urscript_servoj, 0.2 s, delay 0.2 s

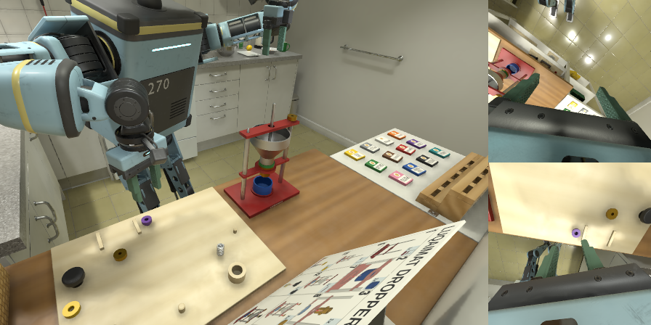R joints 131 76 -121 127 -88 82 51, 348 -357 109, 0 1 -100, -3 -100 -1, 44. L joints 122 40 -70 105 113 -115 73, 389 190 349, 0 0 -100, 0 100 0, 110. Torso joints 490. Base. Camera 730 -638 488, -37 74 -56, 87 49 6
servoj([2.2909, 1.3345, -2.1143, 2.2216, -1.5272, 1.4330, 0.8851]) # right
rq_move(152) # right
servoj([2.1275, 0.6966, -1.2258, 1.8395, 1.9800, -2.0092, 1.2803]) # left
rq_move(0) # left
set_torso([0.490])
set_base([0.000, 0.000, 0.0000])

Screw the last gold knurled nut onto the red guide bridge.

servoj([2.2031, 1.4465, -2.1230, 2.0157, -1.6017, 1.3927, 0.3317]) # right
set_base([0.000, 0.000, -0.0001])
